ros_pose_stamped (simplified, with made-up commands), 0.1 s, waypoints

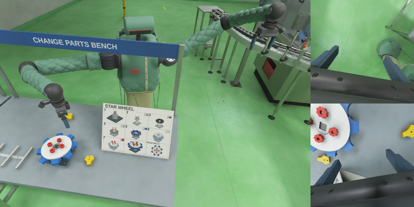R 588 -474 184, 0 0 -100, -93 -36 0, 110. L 418 738 514, 0 0 -100, 0 -100 0, 110. Base. Camera 1390 -73 970, -74 12 -66, 14 99 3
right_pose: {position: {x: 0.5879, y: -0.4743, z: 0.1837}, orientation: {x: -0.825, y: 0.565, z: 0.003, w: 0.000}}
right_gripper: {position: 0.1100}
left_pose: {position: {x: 0.4183, y: 0.7379, z: 0.5144}, orientation: {x: 1.000, y: 0.000, z: -0.001, w: 0.001}}
left_gripper: {position: 0.1100}
base: {forward: 0.0000, left: 0.0000, turn_left: 0.000}

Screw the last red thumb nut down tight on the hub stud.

finished: true
